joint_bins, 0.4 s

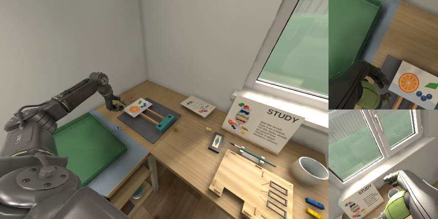R joints 68 90 -23 142 -107 84 -52, 391 -300 463, 67 51 -54, 57 -82 -5, 96, tips 15 -12 123, 21 106 124, 4 106 125, -13 107 122, -28 104 102. L joints 42 71 -36 72 77 -80 137, 500 551 133, 64 -38 -67, 50 -46 74, 16, tips 15 -31 124, 24 -62 125, 6 -62 126, -10 -40 66, -21 -39 60. Torso joints 450. Base. Head 29 41. Camera 95 41 627, 66 36 -66, 48 -88 0

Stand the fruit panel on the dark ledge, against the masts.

128 128 128 128 128 127 128 255 128 128 128 128 128 128 128 128 128 128 128 128 128 128 128 113 119 121 108 143 157 141 43 128 128 128 128 128 128 128 128 128 128 128 128 128 128 128 128 128 128 128 128 128
